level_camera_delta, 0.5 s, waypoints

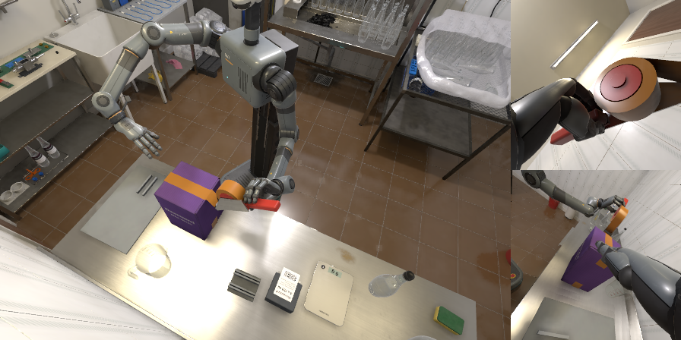R -439 855 699, 8 100 -6, 81 -10 -58, 27, tips 58 103 74, 33 140 100, 6 153 102, -22 144 97. L 14 774 397, -48 -10 -87, 36 89 -29, 16, tips 13 -24 124, 24 -55 124, 6 -58 124, -14 -60 121. Base. Camera 1195, 4 83 56, 100 -4 0

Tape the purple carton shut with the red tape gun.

R500500500500500500499t499500500i500503496m500500500r500501499 L527554487518499538485t510460484i499515494m500508497r501510496 B500500500
